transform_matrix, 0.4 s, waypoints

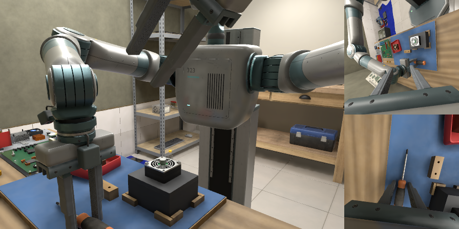R 684 28 33, 0 1 -100, -99 11 0, 42. L 635 151 331, -7 -67 -74, 7 74 -67, 60. Base. Camera 941 402 340, -81 -54 -23, -56 83 0
right matrix: -0.109 -0.994 -0.002 0.684 -0.994 0.109 0.008 0.028 -0.007 0.002 -1.000 0.033; gripper: 0.042
left matrix: -0.995 0.069 -0.072 0.635 0.100 0.737 -0.669 0.151 0.007 -0.673 -0.740 0.331; gripper: 0.060
base: 0.000 0.000 0.000

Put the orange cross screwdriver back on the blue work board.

right matrix: -0.109 -0.994 -0.001 0.685 -0.994 0.109 0.008 0.028 -0.008 0.001 -1.000 0.106
left matrix: -0.995 0.069 -0.072 0.635 0.100 0.737 -0.668 0.151 0.007 -0.672 -0.740 0.331
